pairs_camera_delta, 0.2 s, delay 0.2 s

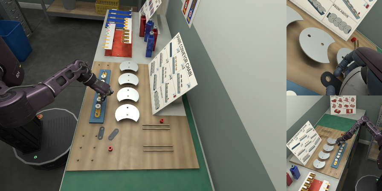R -199 -5 762, -10 57 81, 98 18 -1, 11, tips 14 22 91, 15 54 92, 5 38 52, -9 35 47, -18 35 43. Base. Camera 1527, 11 -61 -78

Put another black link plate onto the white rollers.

position x=-26 y=-41 z=+39 rotation rx=+1.3 ry=-5.4 rz=-6.6 grip=-11 thumb thumb_x=+0 thumb_y=+6 thumb_z=-3 index index_x=+1 index_y=-7 index_z=-4 middle middle_x=+0 middle_y=+0 middle_z=+0 ring ring_x=+0 ring_y=+0 ring_z=+0 little little_x=+0 little_y=+0 little_z=+0 | base forward=+0 left=+0 turn_left=+0.0
